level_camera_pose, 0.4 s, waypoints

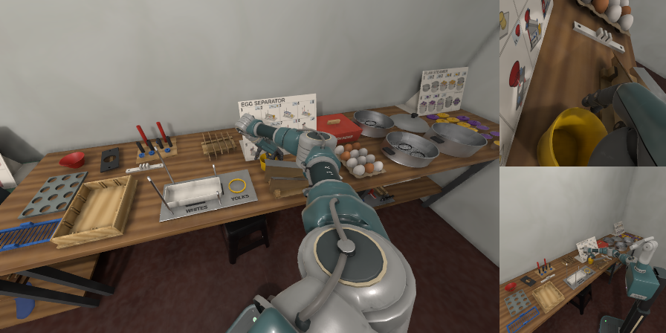R 90 562 611, 0 100 0, 100 -1 -7, 96, tips 15 -12 123, 23 106 124, 7 107 125, -10 40 66, -21 39 60. Base. Head -44 45. Camera 620, 0 71 70, 100 0 0
R522640403500600500600499493096t500500500i500500500m500500500r500500500l500500500 B500500500 E500500

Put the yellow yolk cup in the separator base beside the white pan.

R522641403500600499600500493080t500517501i500489501m500489500 E501500
